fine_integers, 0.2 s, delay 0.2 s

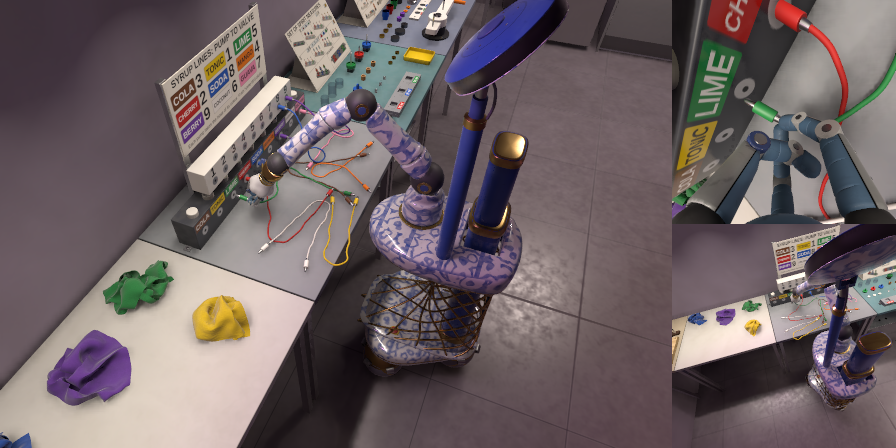R 644 182 910, 54 0 -84, -84 -1 -54, 10, tips 0 28 100, 5 -1 142, -6 0 144. Base. Camera -143 1226 2169, 27 -62 -74, -92 -39 -1
64408,18226,90962,-19128,18938,-5581,1030,0,2792,10047,501,-80,14237,-643,-37,14352,0,0,0

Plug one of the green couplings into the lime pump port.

64050,18167,90440,-19876,17909,-5271,1424,0,2786,10050,-866,-490,13363,749,-136,13578,-1,0,0
